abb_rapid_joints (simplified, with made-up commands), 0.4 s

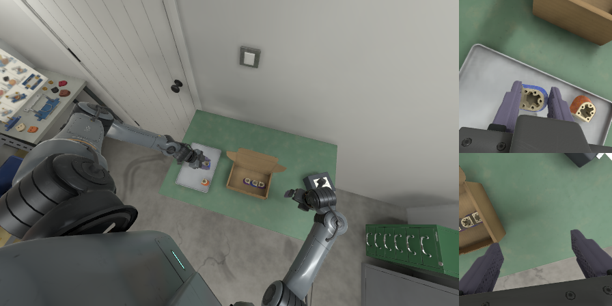R joints 16 -6 -5 76 -51 -89 -142, 497 -95 185, 4 9 -100, 33 -94 -7, 94. L joints 12 64 -73 87 -6 -1 43, 320 363 64, 36 -36 -86, -71 -70 -1, 39. Torso joints 697. Base. Camera 199 43 986, 26 29 -92, 73 -68 0
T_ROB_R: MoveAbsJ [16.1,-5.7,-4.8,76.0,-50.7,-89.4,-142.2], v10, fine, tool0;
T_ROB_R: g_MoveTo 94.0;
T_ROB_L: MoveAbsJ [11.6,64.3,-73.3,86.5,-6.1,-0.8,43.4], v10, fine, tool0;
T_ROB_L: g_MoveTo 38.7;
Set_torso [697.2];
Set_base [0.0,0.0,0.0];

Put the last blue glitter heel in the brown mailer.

T_ROB_L: MoveAbsJ [17.4,65.5,-70.9,97.9,-16.1,-9.2,44.3], v300, fine, tool0;
T_ROB_L: g_MoveTo 28.8;
